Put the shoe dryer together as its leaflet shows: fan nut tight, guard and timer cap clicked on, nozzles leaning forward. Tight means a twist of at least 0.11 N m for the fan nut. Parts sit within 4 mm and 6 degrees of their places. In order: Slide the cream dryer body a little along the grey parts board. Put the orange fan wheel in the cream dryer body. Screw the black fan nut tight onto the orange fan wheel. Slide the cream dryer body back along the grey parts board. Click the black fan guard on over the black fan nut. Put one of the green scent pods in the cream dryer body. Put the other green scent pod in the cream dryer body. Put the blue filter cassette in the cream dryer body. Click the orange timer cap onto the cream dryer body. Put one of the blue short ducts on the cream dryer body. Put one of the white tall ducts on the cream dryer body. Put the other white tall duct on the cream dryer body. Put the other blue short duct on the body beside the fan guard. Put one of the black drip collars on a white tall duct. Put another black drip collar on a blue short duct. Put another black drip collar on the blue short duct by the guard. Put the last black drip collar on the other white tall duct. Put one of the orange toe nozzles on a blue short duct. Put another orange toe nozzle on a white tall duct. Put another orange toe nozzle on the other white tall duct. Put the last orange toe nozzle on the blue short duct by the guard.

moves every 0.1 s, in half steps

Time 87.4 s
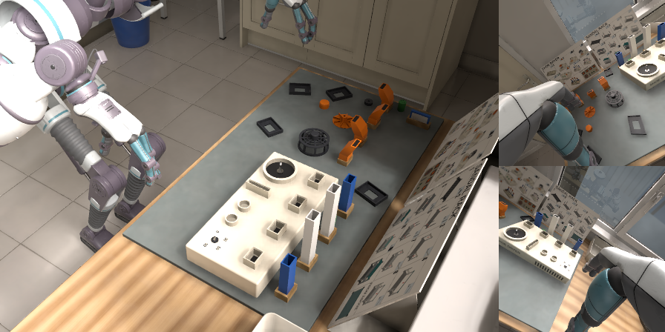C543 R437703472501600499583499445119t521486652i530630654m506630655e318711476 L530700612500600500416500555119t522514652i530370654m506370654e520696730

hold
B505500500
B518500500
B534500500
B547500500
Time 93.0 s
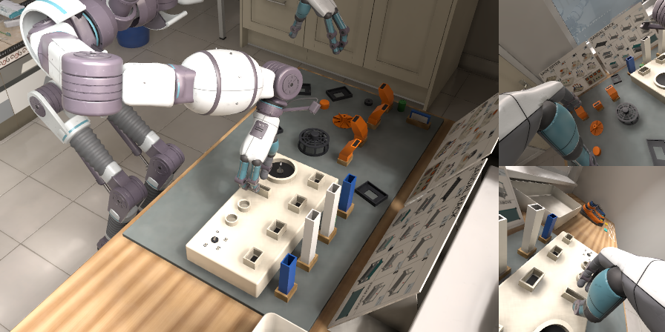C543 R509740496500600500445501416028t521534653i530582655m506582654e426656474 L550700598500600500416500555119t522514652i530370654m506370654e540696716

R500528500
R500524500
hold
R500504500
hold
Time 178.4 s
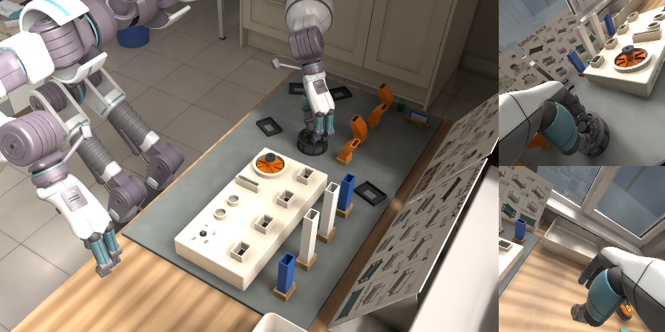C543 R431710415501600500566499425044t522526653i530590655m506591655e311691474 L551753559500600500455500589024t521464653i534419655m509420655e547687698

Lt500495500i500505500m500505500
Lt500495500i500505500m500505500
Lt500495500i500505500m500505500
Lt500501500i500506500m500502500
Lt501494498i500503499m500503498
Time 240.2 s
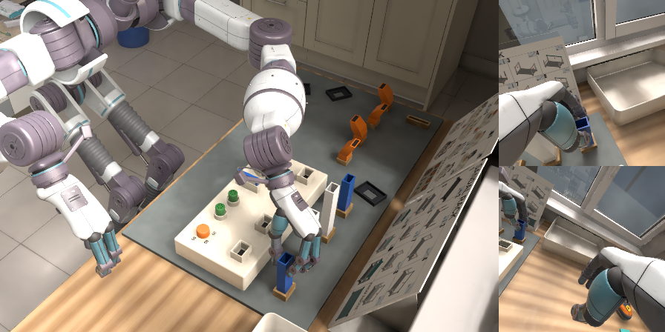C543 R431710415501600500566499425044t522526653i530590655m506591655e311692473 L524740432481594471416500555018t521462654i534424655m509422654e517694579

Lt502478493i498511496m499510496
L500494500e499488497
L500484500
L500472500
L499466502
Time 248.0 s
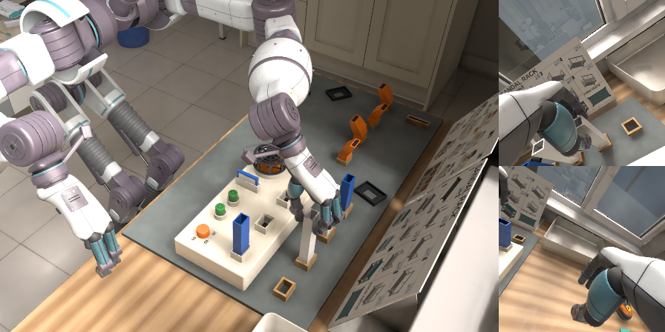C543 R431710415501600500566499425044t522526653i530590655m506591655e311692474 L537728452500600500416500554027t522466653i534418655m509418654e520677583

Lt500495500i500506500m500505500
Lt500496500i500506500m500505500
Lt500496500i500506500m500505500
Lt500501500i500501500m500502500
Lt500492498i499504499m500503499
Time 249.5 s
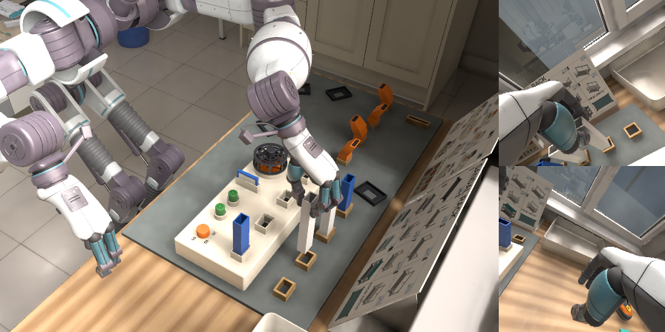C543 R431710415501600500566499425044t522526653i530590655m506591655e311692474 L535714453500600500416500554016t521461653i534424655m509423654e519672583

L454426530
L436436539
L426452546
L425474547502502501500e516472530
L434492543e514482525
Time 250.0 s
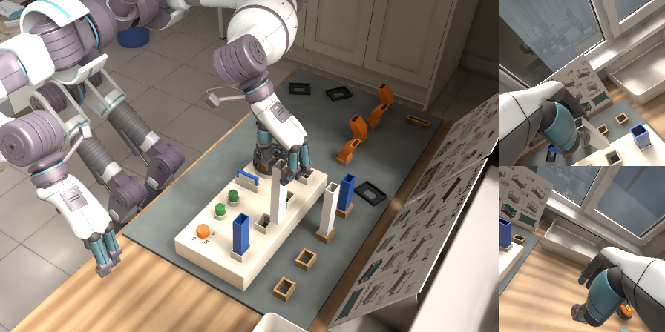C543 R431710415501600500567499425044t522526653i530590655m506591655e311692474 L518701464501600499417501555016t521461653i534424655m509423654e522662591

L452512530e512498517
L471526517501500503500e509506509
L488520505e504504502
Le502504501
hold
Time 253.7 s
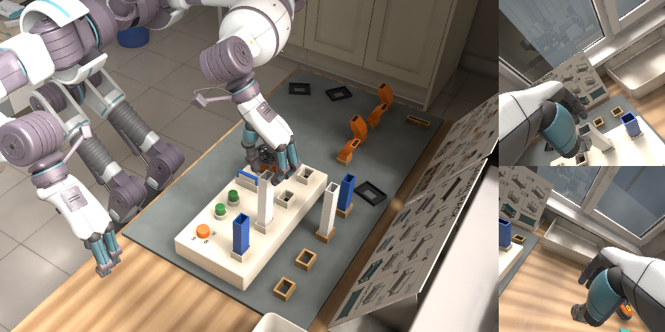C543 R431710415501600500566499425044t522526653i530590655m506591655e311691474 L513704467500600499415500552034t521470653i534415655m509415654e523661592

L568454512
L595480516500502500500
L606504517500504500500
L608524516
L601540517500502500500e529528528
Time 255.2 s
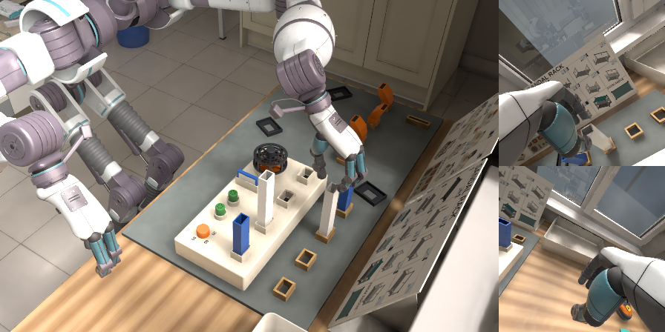C543 R431710415501600500566499425044t522526653i530590655m506591655e311691474 L551716473500600500417500555034t521470653i534415655m509415654e534671604

L500532500497498501500
L500546500
L500546500e505518503
L500540500
L500530500
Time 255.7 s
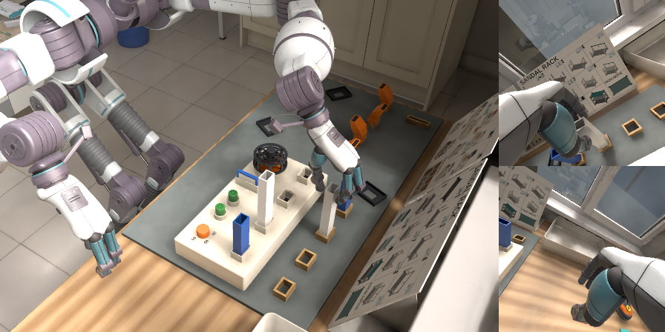C543 R431710415501600500566499425044t522526653i530590655m506591655e311692474 L551726473500600499416500555034t521470653i534415655m509415654e535676604

L500516500
hold
hold
hold
Lt500496500i500504500m500503500
Lt500494500i500505500m500505500
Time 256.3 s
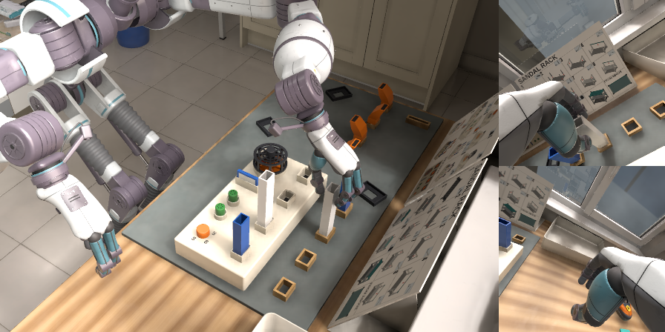C543 R431710415501600500566499425044t522526653i530590655m506591655e311691474 L551728473500600499416500555031t521468653i534417655m509417654e535678604

Li500506500
Lt500496500i499506500m500505500
Lt500496500i500506500m500505500
Li500506500m500505500
Lt500501500i500501500m500505500
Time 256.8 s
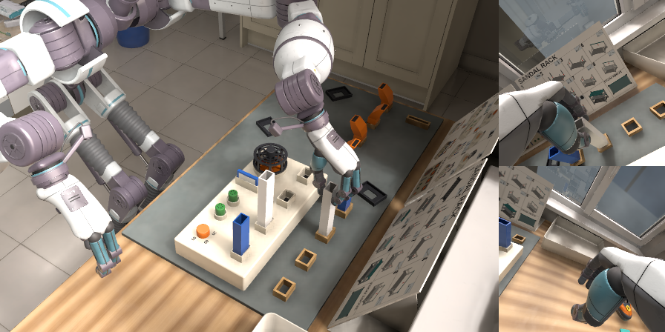C543 R431710415501600500566499425044t522526653i530590655m506591655e311691474 L551728473500600499416500555019t521464654i534424655m509424655e535677604

Lt501493498i499504499m499502499
Lt501484495i498507497m499505497
Lt502477493i498510496m499507496
L500494500t502479494
L500484500i499510497m500509497
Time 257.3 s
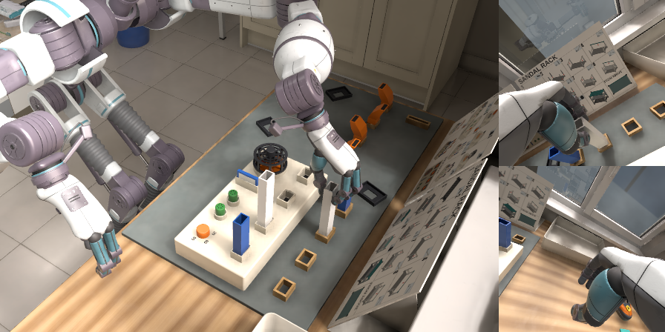C543 R431710415501600500566499425044t522526653i530590655m506591655e311691474 L551727473500600499416500555016t521461653i533424654m509424654e535677604

L500472500
L498466499
L497454501
L491442504e495464502
L480430513
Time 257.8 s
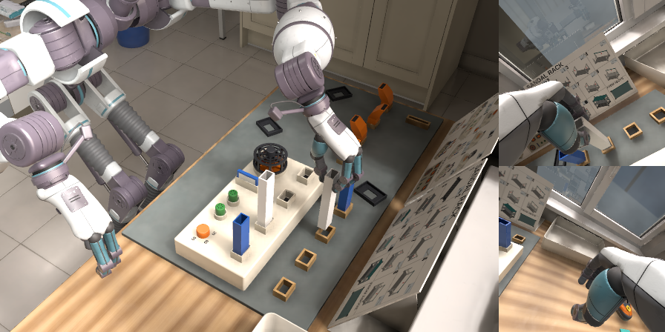C543 R431710415500600500566499425044t522526653i530590655m506591655e311691474 L550716474500600499416500555016t521461653i534424655m510424654e535672604

L461424525
L443430534
L429444543e505460530
L426464546503502499500e505464530
L428484545e506474528
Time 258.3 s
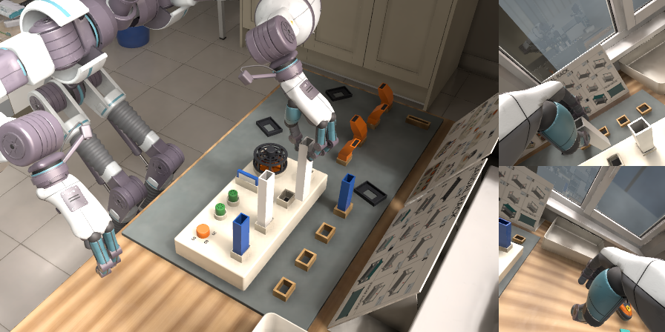C543 R431710415501600500567499425044t522526653i530590655m506591655e311691474 L536702482501600499417501555016t521461653i534424655m510424654e536662611

L442504536
L462520523
L480524513
L494516504
hold
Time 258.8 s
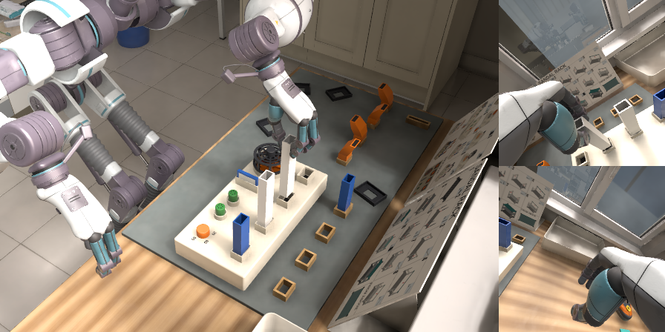C543 R431710415501600500566499425044t522526653i530590655m506591655e311691474 L527705488501600500417501555016t521461653i534424655m510424654e537662614

L500500500
hold
L500502500500498500500
L501508498502496501500
L502512496502496501500
L501512498
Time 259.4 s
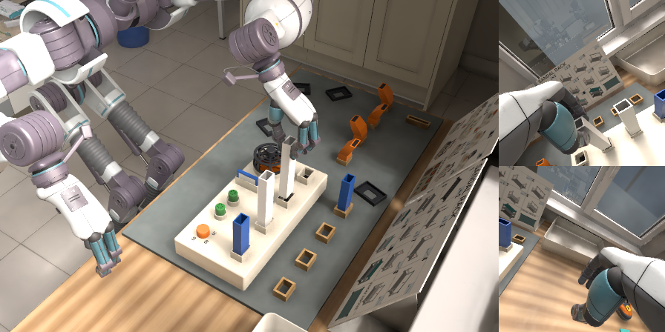C543 R431710415501600500566499425044t522526653i530590655m506591655e311691474 L527706488500600500416500554016t521461653i534424655m510424654e537663613

L500510500
L500510500
L500514500
L500520500
L500522500
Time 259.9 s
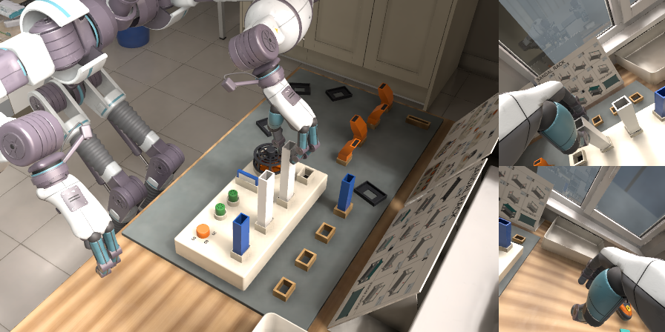C543 R431710415501600500566499425044t522526653i530590655m506591655e311691474 L527709487500600500415500553016t521461653i534424655m510424654e537665613

L500520500
L500514500
L500510500
L500508500t503481494m499510495
Le499494502
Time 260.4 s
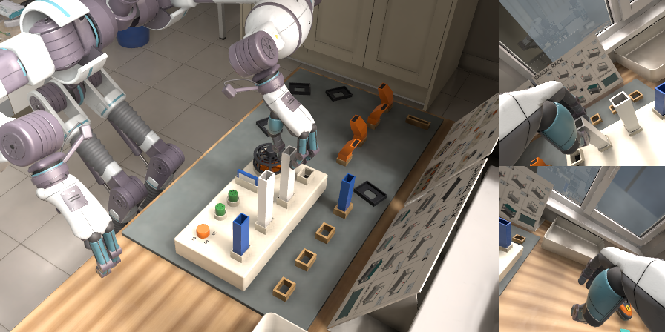C543 R431710415501600500566499425044t522526653i530590655m506591655e311691474 L527713487500600500415500553016t521461653i534425655m510424654e538667613

hold
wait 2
L502504501t501490497i499505498m499505498
L502502501t499500500i500501500m500501500
L500502500t500501500i500499500m500499500
Li500499500
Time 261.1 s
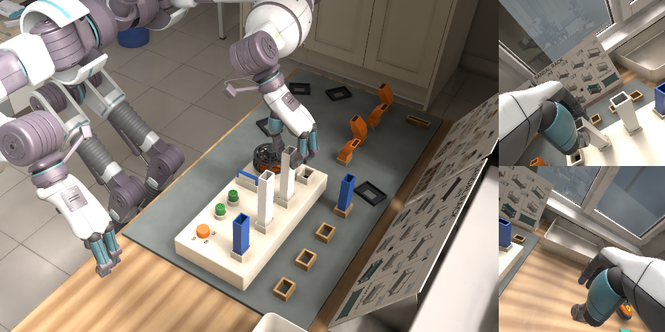C543 R431710415501600500566499425044t522526653i530590655m506591655e311692473 L527713488500600500415500553018t521463653i534424655m509424654e538666613

Lt501500500i500499500m500499500
Lt500501500i500499500m500499500
Lt500505500i500494500m500494500
L500498500t500507500i500491500m500492500
L500488500i500493500m500494500
L500474500t500502500
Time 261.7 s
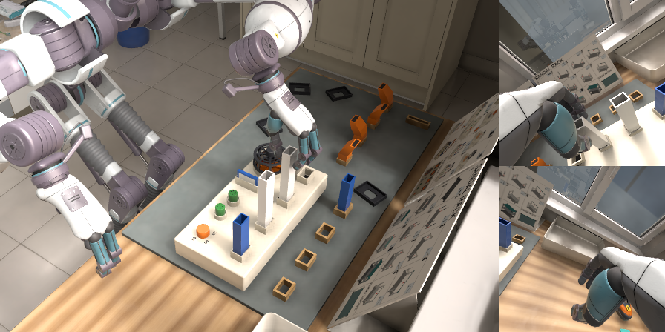C543 R431710415501600500566499425044t522526653i530590655m506591655e311692473 L527712488500600501415500553034t521470653i534415655m509415654e537666613

L500456500
L504442500t500499500
L527442504
L555456510e504480520
L585484513e513498531
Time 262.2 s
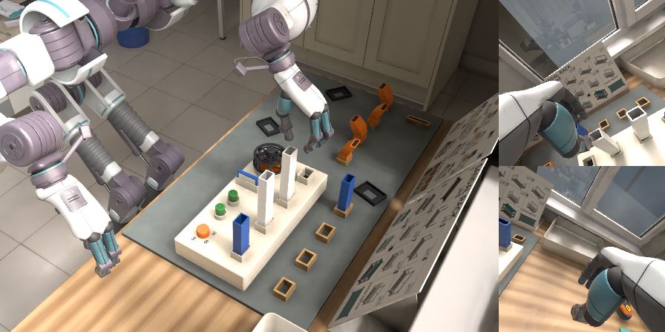C543 R431710415501600500566499425044t522526653i530590655m506591655e311692474 L534699489500600501416500554034t521469653i534415655m509415654e537661614

L599510516e520518532
L599538516499502502500e523532534
L593550515
L582564514498502499500
L570572512
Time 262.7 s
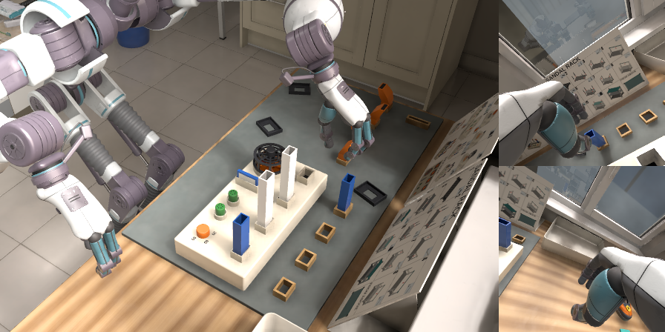C543 R431710415501600500566499425044t522526653i530590655m506591655e311692473 L558711493499600500416499555034t521469653i534415655m509415654e542668622

L551580510e515542519
L535578506e511536510
L517566502e507530508
L506554501
L500528500
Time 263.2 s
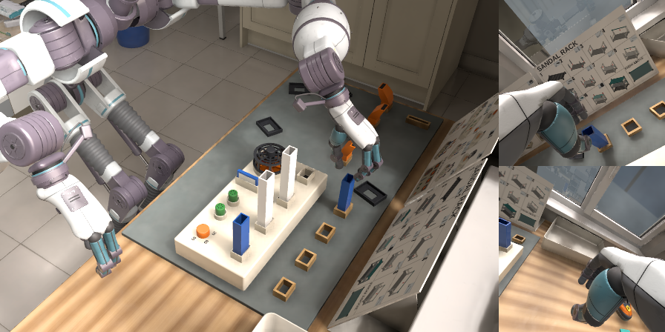C543 R431710415501600500566499425044t522526653i530590655m506591655e311691474 L565728494500600500416500555034t521469653i534415655m509415654e545677625

hold
L500498500
hold
hold
hold
L502516501
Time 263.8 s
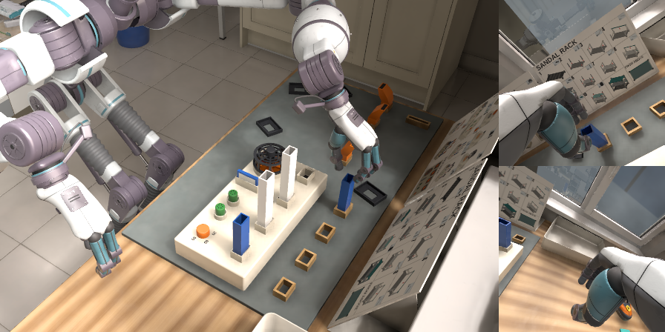C543 R431710415501600500566499425044t522526653i530590655m506591655e311691474 L565728494500600500416500555034t521469653i534415655m509415654e545678625

L502532501
L502546501
L500546500
L500542500e502516501
L500530500
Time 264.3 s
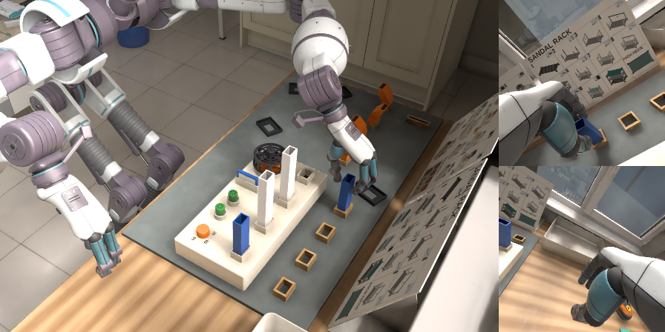C543 R431710415501600500566499425044t522526653i530590655m506591655e311691474 L565739494500600500416500555034t521469653i534415655m509415654e546684625

L500516500
hold
L500500500
hold
Lt500499500i500502500m500501500
Lt500496500i500506500m500505500
hold
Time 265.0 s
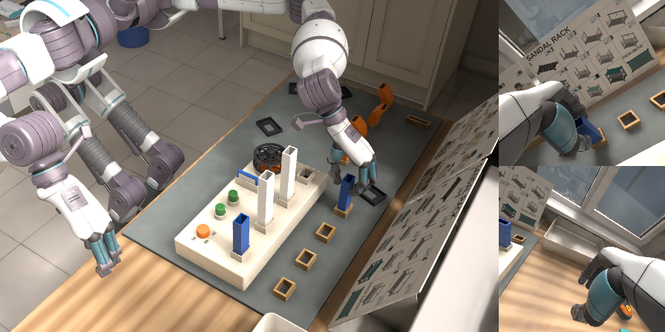C543 R431710415501600500566499425044t522526653i530590655m506591655e311691474 L565740494500600500416500555029t521467653i534418655m509418654e546684625

Lt500496500i500506500m500505500
Lt500496500i500506500m500505500
Li500506500m500505500
Lt500497500i500506500m500505500
Lt500501500i499502500m499500500
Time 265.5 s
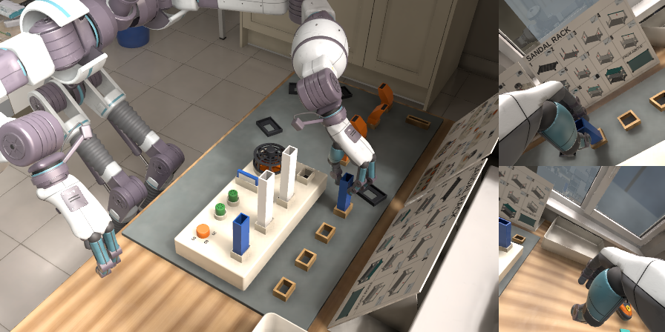C543 R431710415501600500566499425044t522526653i530590655m506591655e311691474 L565740494500600500416500555019t521464653i534425655m510424655e546684625

Lt501492498i499504498m499502499
Lt501483495i498507497m499506497
L500500500500502500500t502478493i498510496m500509496
L500490500t502480494
L500478500i498511496m499509496
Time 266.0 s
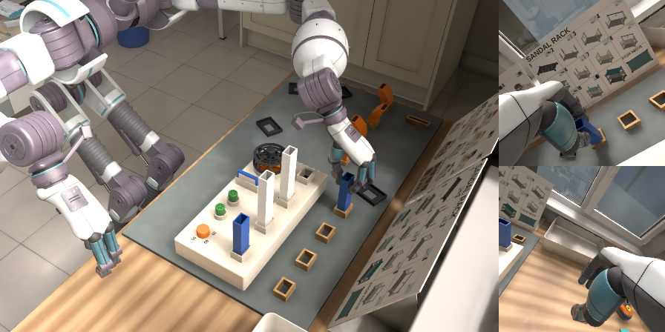C543 R431710415501600500566499425044t522526653i530590655m506591655e311691474 L565739494500600500417500555016t521462653i533425655m509424654e546684625

L500466500
L499460502
L494448504e498472504
L487436507e497460505
L470426519e499456515
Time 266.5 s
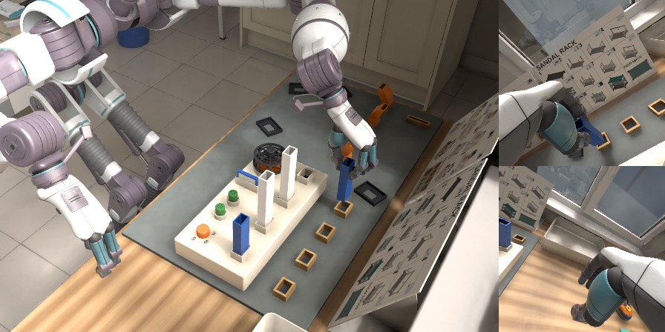C543 R431710415501600500566499425044t522526653i530590655m506591655e311692474 L563726495500600500417500555016t521462653i533425654m508425654e545678626

L452426530e501458521
L436438539e504460529
L424454545
L426472546
L433492540
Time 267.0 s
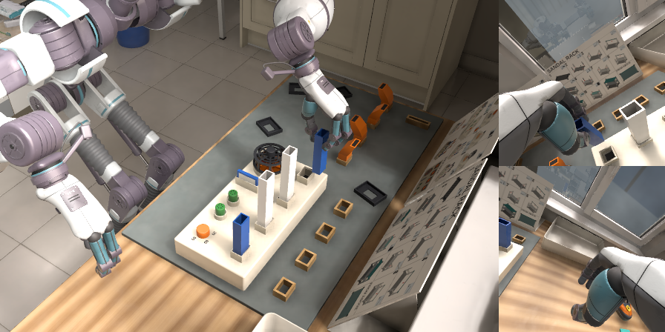C543 R431710415501600500567499425044t522526653i530590655m506591655e311692474 L547714504501600499417501555016t521462653i533425654m508425654e546670634

L452512530502500501500
L471524517e503504508
L487522507e502502505
hold
hold
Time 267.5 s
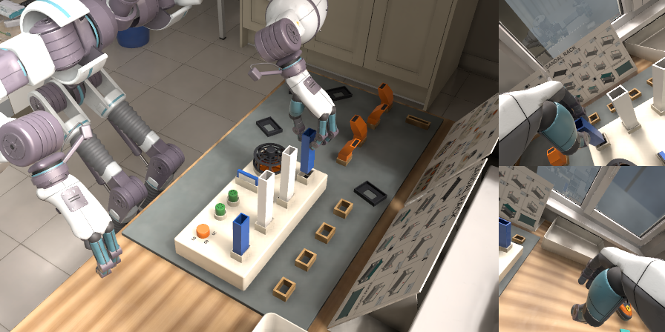C543 R431710415501600500566499425044t522526653i530590655m506591655e311692474 L540717509500600499417501555016t521462653i533425654m508425654e547670636

hold
L502506496503498504500
L504510493504494506500
L503510495
L501506498
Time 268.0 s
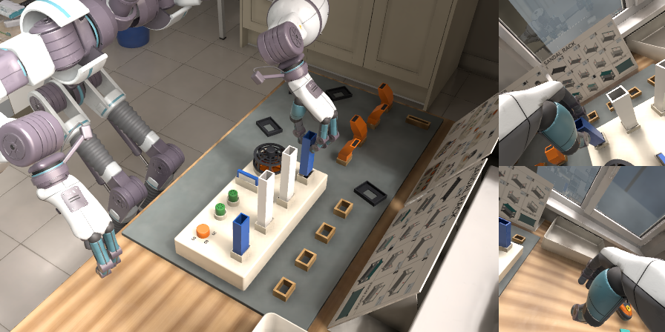C543 R431710415500600500566499425044t522526653i530590655m506591655e311692474 L541719508497600501415497553016t521462653i533425654m508425654e547671634

L502506501
L502508501
L500510500
L500512500
L500516500
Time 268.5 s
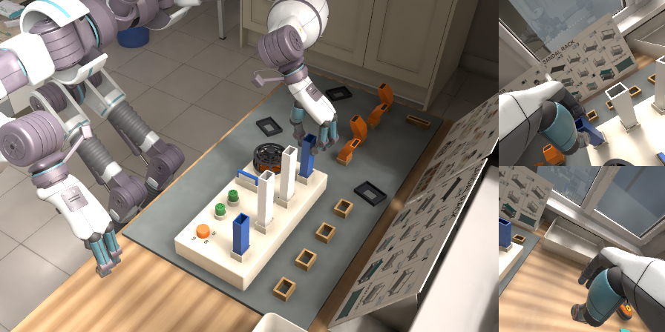C543 R431710415501600500566499425044t522526653i530590655m506591655e311692474 L541721508497600501415497553016t521462653i533425654m508425654e547672635

L500520500
L500520500
L500518500
L500514500
L500512500
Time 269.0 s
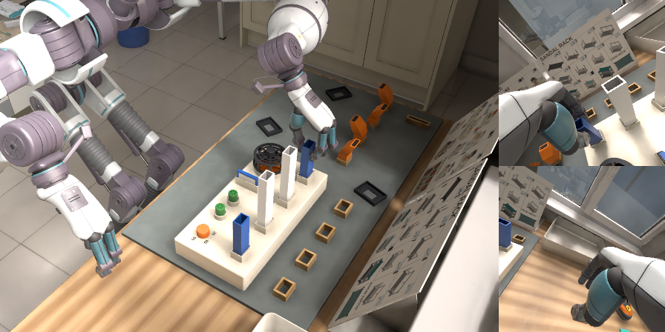C543 R431710415501600500566499425044t522526653i530590655m506591655e311692474 L541726508498600501415497553016t521462653i533426654m508425654e547675635

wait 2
L500506500
hold
Lt501485496i499508498m500506498
L500504500t500495499i500503499m500502499
Lt500501500i500499500m500499500
hold
Lt500501500i500499500m500499500
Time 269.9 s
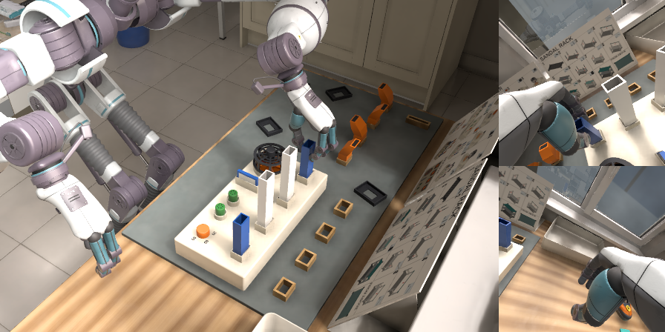C543 R431710415501600500566499425044t522526653i530590655m506591655e311692474 L541726508497600501415497553020t521464653i533424655m508423654e547675635

Li500499500m500499500
Lt500503500i500497500m500497500
L500498500t501506500i500491500m500492500
Lt501506500i500492500m500493500
L500488500t501503500i500495500e497484501
